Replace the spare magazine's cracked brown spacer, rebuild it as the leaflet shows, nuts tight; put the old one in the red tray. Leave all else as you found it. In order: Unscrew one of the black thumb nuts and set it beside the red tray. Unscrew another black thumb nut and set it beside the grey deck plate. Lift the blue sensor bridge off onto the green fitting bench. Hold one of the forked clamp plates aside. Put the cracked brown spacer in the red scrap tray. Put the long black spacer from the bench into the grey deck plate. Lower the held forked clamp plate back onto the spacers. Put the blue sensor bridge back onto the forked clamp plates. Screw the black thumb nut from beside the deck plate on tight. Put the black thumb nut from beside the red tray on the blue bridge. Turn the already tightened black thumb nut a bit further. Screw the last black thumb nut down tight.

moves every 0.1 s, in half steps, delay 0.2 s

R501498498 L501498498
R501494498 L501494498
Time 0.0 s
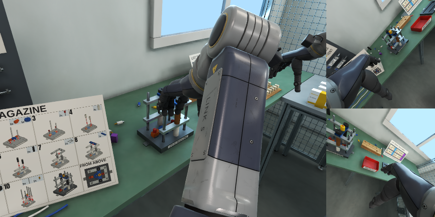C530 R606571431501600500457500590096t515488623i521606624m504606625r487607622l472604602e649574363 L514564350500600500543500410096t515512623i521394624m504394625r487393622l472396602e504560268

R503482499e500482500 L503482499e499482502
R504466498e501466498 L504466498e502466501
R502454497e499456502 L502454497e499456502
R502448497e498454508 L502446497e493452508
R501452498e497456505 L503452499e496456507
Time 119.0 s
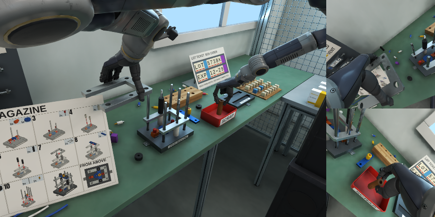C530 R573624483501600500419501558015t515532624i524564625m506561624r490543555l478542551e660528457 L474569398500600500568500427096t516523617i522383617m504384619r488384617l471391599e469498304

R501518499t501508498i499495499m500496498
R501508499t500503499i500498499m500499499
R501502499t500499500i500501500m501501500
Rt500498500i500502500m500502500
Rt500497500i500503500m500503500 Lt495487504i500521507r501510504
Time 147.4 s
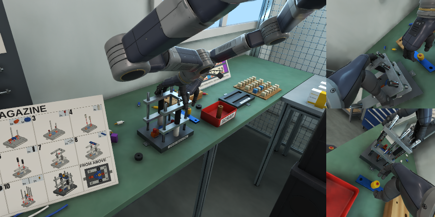C530 R535632486500600500427500432044t515517624i524577626m506576625r490541566l479539559e609537478 L513607453496600499567502426096t516524617i522381617m505382620r488382616l471391599e479539378

R501540499 Lt498507495i500493494m500492493r500491492l500489490
R500534497 L500500497t498508492i499491492m500491492r500491492l498486487
R501526496t500505500i500495500m500496500 Li499495496m500493495l498488488
R501512499t500513500i500487500m500488500 Lt500503497r499497498l498493493
R501502499 L501496499t501500500m499500500
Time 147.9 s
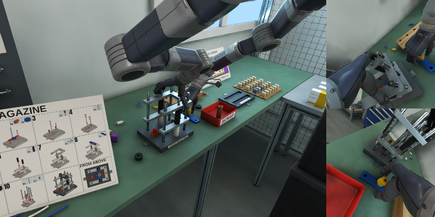C530 R535643486500600500427500431044t515517624i524577626m506576625r490541566l479539559e600542473 L513607453496600499567502426096t515533610i522373609m505374611r488373608l471381591e479539378

Rt500503500i499498500m500499500 L501482499
Rt501506498i499499499m500501499r500500498l500500499 L501464499e487484504
Rt502512496i499496498m500498498r500500497l501500497 L499444499r500501500e482478507
Rt502514496i499494498m500495498 L496428496e477474502
Rt501515497i499491498m500492498r500500497 L488422481500504497500e468472484
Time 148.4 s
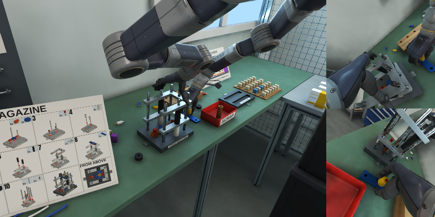C530 R536644486500600500427500431028t515526624i524568626m506569625r490541565l478539559e598543472 L513602453496600500567502426096t515534608i521373609m504373611r487372607l470377586e478537379

Rt501514497i499490498r500500497l501500498 L476422467500508494500e458468463
Rl500500498 L461434451500510494500e452466438
Rr500500497l500500498 L449448438500512497500e449464416
Rt501514496l500500498 L442466428500512497500e455462399
Rr500500497l500501498 L440478424499512499500e462458389
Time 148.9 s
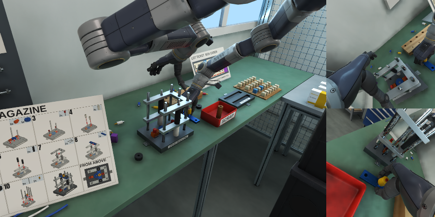C530 R536644486500600500427500431025t515528624i524567625m506568625r490540561l479539555e598543472 L506582445499600500563501422096t515534608i521373609m504373611r487372607l470377586e468529371

L439482423500512500500e472452385
Re496496504 L440482424500512500500
Rt501515496r499501498l500501498 L440482424497512500500
L440484424497512500500
L445484428500512500500
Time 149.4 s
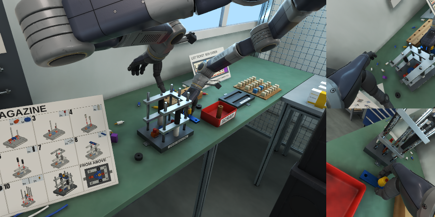C530 R536644486500600500427500431025t515527624i524567625m506567625r491540558l479540553e599543472 L489576424500600500553500415096t515534608i521373609m504373611r487372607l470377586e458516340

Rr500502499l500501499 L449484436500510500500e520424411
L461488451500508500500e518436441
L475492468e513456468
L489496486500502500500
hold
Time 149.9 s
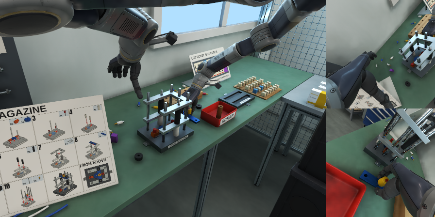C530 R536644486500600500427500431025t515527624i524567625m506567625r490543556l478542550e598543472 L475572408500600500544500410096t515534608i521373609m504373611r487372607l470377586e463498313

L501500499
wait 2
Lt500498503i500503503m501501501r500501501
Lt500492507i501509508m501506505r500519507l501508508
Lt501486512i502515512m502513511r500565500l503539520
Lt499481512i503516511m502515512r502580474l507574505
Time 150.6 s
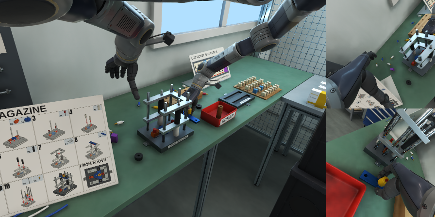C530 R536644486500600500427500431025t515527624i524567625m506567625r490543556l478542550e598543472 L474572407500600500544500410096t515534609i521373610m504373611r487373607l470377586e464495311

Lt500485508i502513508m502516510r502562456l508574471
Li501509504m501510505r502527462l506546457
Lt500497501r501507482l502512467
Lr501502494l500501490
R501496499 L503502500t500496501i500504501m500505500r501501495l501499495
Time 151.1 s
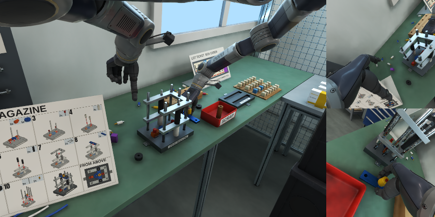C530 R536644486500600500427500431025t515527624i524567625m506567625r490543556l478542550e598543472 L474572407500600500544500410096t515513623i524393624m506392625r489458575l478461573e464495311

R501480499 L503516500500498500500t500488501i500512501m500512500l501500497
R500458497 L504534499500494500500t500484501i500512501m500512500
R499432496 L509558497500490500500t500486500i500512500m500512500r500500499
R497412491e552458536 L510578496500488500500t500488500i500511500m500512500
R493398487e546448539 L511590495500488500500t500486500i500511500m500512500
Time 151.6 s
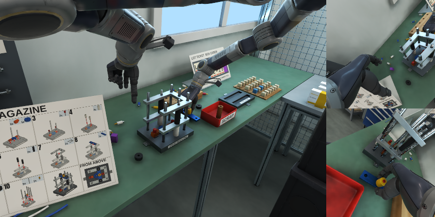C530 R535640486500600500427500431025t515527624i524567625m506567625r490543556l478542550e603541474 L474576407500600500546500411083t515502624i524405626m506403625r490460567l479461560e464500311

R490394481e536446535 L510594496500486500500t500492500i500511500m500512500
R489394480e528444532 L510596496500486500500t500494500i500504500m500506500
R489394480i499492498m500492497e522444529 L511598497499486501500t500497500i500505500m500505500
R488394479e517444526 L511596497500486503500i500504500m500504500
R488396479e509442524 L510594496501486501500i500503500m500502500
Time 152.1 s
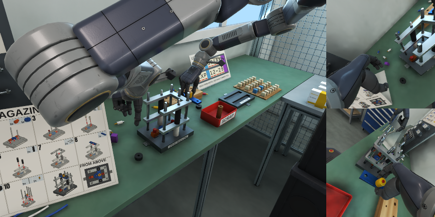C530 R533613482500600501427501432025t515527624i524567625m506567625r490543556l478542550e616527484 L476601406501600500556500417051t515486624i524420626m506420625r490460566l479461559e473524311

R482402470e498444521 L510590496500486500500t500492499i500505499m500505499r500499498l500500498
R471410459e487450518 L510582496500488500500t500498500i500502500m500502500r500499500l500499500
R456436440e464466515 L506562497501492501500t499500500i500499500m500501500l500500501
R445466423e443482510 L503540497501494501500t500503500i500498500m500498500r500500501l500500501
R441486413e431488506 L503518497t500502500
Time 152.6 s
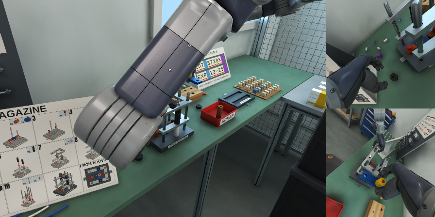C530 R527586475500600501427501432025t515527624i524567625m507567625r490543556l478542550e618511490 L479627406500600500566500425039t515480624i524426625m506425625r490459565l479461558e486543315

R441500416e425496500 Lm500499500
R450528428e432514493
R464550446e445530486
R482552470e468532487
R497540491
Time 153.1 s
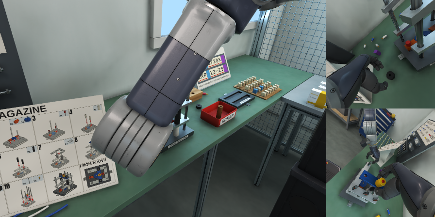C530 R511584454501600500427501431025t515527624i524567625m507567625r490543556l478542550e600509491 L479633406500600500568500427044t515482624i524424625m506423625r490459566l479461559e490546316

R504522501
hold
hold
hold
hold
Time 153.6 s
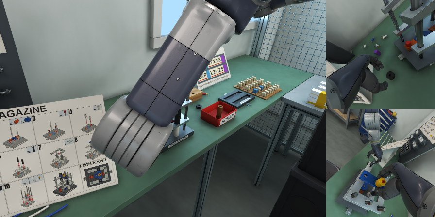C530 R509593450500600500427500432025t515527624i524567625m507567625r490543556l478542550e596514489 L479632406500600500568500427044t515482624i524424625m506423625r490459566l479461559e490546315

R503498497
R503498497 L503500500
hold
L503500500
hold
hold
